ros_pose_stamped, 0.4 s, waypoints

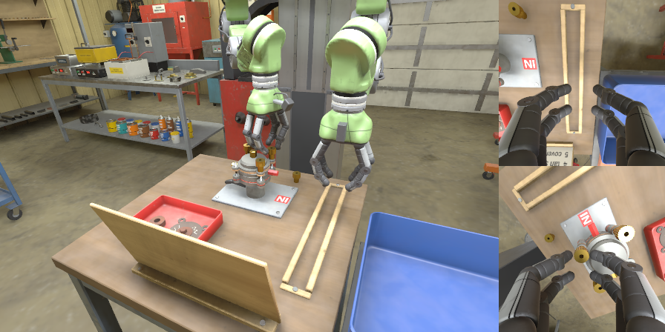R 368 20 957, 0 0 -100, 90 -44 0, 25, tips 19 -21 147, 18 20 147, -18 20 146, -18 -20 146. L 450 221 946, 0 -1 -100, 0 100 -1, 31, tips 19 24 146, 18 -24 146, -18 -24 147, -18 24 146. Base. Camera 973 296 1251, -77 -42 -47, -45 89 -5
right_pose: {position: {x: 0.3680, y: 0.0201, z: 0.9574}, orientation: {x: -0.849, y: -0.529, z: 0.000, w: 0.001}}
right_gripper: {position: 0.0251}
right_thumb: {thumb_x: 0.0186, thumb_y: -0.0209, thumb_z: 0.1470}
right_index: {index_x: 0.0184, index_y: 0.0202, index_z: 0.1469}
right_middle: {middle_x: -0.0184, middle_y: 0.0200, middle_z: 0.1464}
right_ring: {ring_x: -0.0184, ring_y: -0.0200, ring_z: 0.1463}
left_pose: {position: {x: 0.4499, y: 0.2212, z: 0.9456}, orientation: {x: -0.001, y: 1.000, z: -0.003, w: 0.001}}
left_gripper: {position: 0.0313}
left_thumb: {thumb_x: 0.0187, thumb_y: 0.0236, thumb_z: 0.1463}
left_index: {index_x: 0.0184, index_y: -0.0237, index_z: 0.1464}
left_middle: {middle_x: -0.0184, middle_y: -0.0235, middle_z: 0.1467}
left_ring: {ring_x: -0.0184, ring_y: 0.0235, ring_z: 0.1462}
base: {forward: 0.0000, left: 0.0000, turn_left: 0.000}

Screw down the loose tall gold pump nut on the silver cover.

right_pose: {position: {x: 0.3694, y: 0.0191, z: 0.9579}, orientation: {x: -0.819, y: -0.574, z: -0.002, w: -0.002}}
right_gripper: {position: 0.0252}
right_thumb: {thumb_x: 0.0186, thumb_y: -0.0214, thumb_z: 0.1471}
right_index: {index_x: 0.0184, index_y: 0.0201, index_z: 0.1469}
right_middle: {middle_x: -0.0184, middle_y: 0.0201, middle_z: 0.1463}
right_ring: {ring_x: -0.0184, ring_y: -0.0201, ring_z: 0.1463}
left_pose: {position: {x: 0.4502, y: 0.2214, z: 0.9459}, orientation: {x: -0.001, y: 1.000, z: -0.003, w: 0.001}}
left_thumb: {thumb_x: 0.0192, thumb_y: 0.0234, thumb_z: 0.1463}
left_index: {index_x: 0.0184, index_y: -0.0234, index_z: 0.1463}
left_middle: {middle_x: -0.0184, middle_y: -0.0238, middle_z: 0.1467}
left_ring: {ring_x: -0.0184, ring_y: 0.0234, ring_z: 0.1463}
base: {forward: 0.0000, left: 0.0001, turn_left: 0.000}
